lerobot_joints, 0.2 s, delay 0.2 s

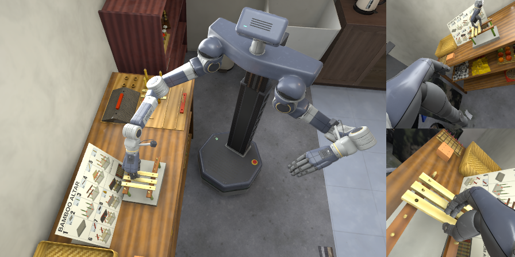R joints 32 70 -70 52 71 -57 -14, 683 -214 148, -2 0 -100, 89 46 -2, 15, tips 14 32 124, 23 62 125, 6 62 125, -10 43 56, -22 41 51. L joints 100 70 -38 101 113 -104 -31, 313 409 395, 19 -15 -97, -77 60 -24, 96, tips 15 12 123, 21 -106 124, 4 -106 125, -13 -107 122, -28 -104 102. Torso joints 624. Base. Camera 923 311 1374, -42 -32 -85, -60 80 0
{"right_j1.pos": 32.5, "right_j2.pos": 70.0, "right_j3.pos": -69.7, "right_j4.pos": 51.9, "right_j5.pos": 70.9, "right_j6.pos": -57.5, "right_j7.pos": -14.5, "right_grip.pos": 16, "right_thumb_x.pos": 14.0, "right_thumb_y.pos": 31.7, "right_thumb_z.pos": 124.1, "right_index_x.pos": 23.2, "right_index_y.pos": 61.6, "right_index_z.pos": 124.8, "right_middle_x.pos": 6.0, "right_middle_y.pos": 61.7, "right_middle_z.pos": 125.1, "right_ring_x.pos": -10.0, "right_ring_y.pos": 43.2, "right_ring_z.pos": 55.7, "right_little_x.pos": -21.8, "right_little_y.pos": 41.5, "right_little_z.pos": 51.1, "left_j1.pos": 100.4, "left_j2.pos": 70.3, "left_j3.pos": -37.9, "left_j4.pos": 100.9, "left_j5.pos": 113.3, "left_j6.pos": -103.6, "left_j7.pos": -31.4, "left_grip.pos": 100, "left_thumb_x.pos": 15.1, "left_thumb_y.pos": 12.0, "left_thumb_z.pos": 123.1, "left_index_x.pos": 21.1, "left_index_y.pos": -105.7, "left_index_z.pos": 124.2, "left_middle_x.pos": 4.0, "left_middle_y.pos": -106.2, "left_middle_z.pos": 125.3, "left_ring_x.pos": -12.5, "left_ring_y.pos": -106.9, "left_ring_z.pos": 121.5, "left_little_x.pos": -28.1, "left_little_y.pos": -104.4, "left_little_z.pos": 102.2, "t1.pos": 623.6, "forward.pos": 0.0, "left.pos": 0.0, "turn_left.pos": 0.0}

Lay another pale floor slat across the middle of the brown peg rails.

{"right_j1.pos": 32.2, "right_j2.pos": 69.7, "right_j3.pos": -69.6, "right_j4.pos": 51.2, "right_j5.pos": 70.9, "right_j6.pos": -57.2, "right_j7.pos": -14.9, "right_grip.pos": 0, "right_thumb_x.pos": 16.2, "right_thumb_y.pos": 45.1, "right_thumb_z.pos": 120.2, "right_index_x.pos": 22.6, "right_index_y.pos": 55.3, "right_index_z.pos": 123.0, "right_middle_x.pos": 6.1, "right_middle_y.pos": 55.5, "right_middle_z.pos": 123.0, "right_ring_x.pos": -10.3, "right_ring_y.pos": 42.7, "right_ring_z.pos": 55.8, "right_little_x.pos": -21.4, "right_little_y.pos": 41.5, "right_little_z.pos": 51.1, "left_j1.pos": 100.3, "left_j2.pos": 70.3, "left_j3.pos": -38.0, "left_j4.pos": 100.8, "left_j5.pos": 113.2, "left_j6.pos": -103.6, "left_j7.pos": -31.4, "left_grip.pos": 100, "left_thumb_x.pos": 15.1, "left_thumb_y.pos": 12.0, "left_thumb_z.pos": 123.1, "left_index_x.pos": 21.1, "left_index_y.pos": -105.7, "left_index_z.pos": 124.2, "left_middle_x.pos": 4.0, "left_middle_y.pos": -106.2, "left_middle_z.pos": 125.3, "left_ring_x.pos": -12.5, "left_ring_y.pos": -106.9, "left_ring_z.pos": 121.5, "left_little_x.pos": -28.1, "left_little_y.pos": -104.4, "left_little_z.pos": 102.2, "t1.pos": 623.5, "forward.pos": 0.0, "left.pos": 0.0, "turn_left.pos": 0.0}
